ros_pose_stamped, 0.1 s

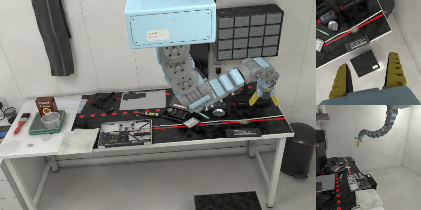R 511 -468 292, 28 -9 -96, -20 -98 4, 92. Base. Camera -818 21 1259, 82 3 -57, -2 -100 -8
pose: {position: {x: 0.5110, y: -0.4684, z: 0.2925}, orientation: {x: 0.984, y: -0.097, z: 0.146, w: 0.033}}
gripper: {position: 0.0919}
base: {forward: 0.0000, left: 0.0000, turn_left: 0.000}

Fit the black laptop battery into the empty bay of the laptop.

pose: {position: {x: 0.5207, y: -0.4624, z: 0.2955}, orientation: {x: 0.984, y: 0.104, z: 0.121, w: 0.076}}
